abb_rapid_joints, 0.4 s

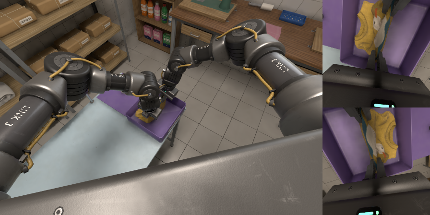R joints 79 16 -119 77 -44 1 20, 553 -112 108, 4 23 -97, 74 65 18, 7. L joints 76 -9 -118 79 -63 -22 134, 479 -32 109, 24 1 -97, -70 -70 -18, 7. Torso joints 936. Base. Head -12 60. Camera 116 -14 795, 49 -10 -87, -21 -98 0
T_ROB_R: MoveAbsJ [79.1,15.7,-119.3,76.8,-43.8,0.7,20.3], vmax, fine, tool0;
T_ROB_R: g_MoveTo 6.6;
T_ROB_L: MoveAbsJ [76.2,-9.4,-118.2,78.8,-62.5,-22.4,133.8], vmax, fine, tool0;
T_ROB_L: g_MoveTo 7.2;
Set_torso [936.4];
Set_base [0.0,0.0,0.0];
Set_head [-12.0,60.0];

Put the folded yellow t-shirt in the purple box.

T_ROB_R: MoveAbsJ [76.6,17.0,-120.5,77.0,-43.4,-0.2,19.2], vmax, fine, tool0;
T_ROB_R: g_MoveTo 4.1;
T_ROB_L: MoveAbsJ [72.8,-12.2,-119.7,74.5,-59.9,-21.3,132.1], vmax, fine, tool0;
T_ROB_L: g_MoveTo 6.3;
Set_head [-12.1,59.9];
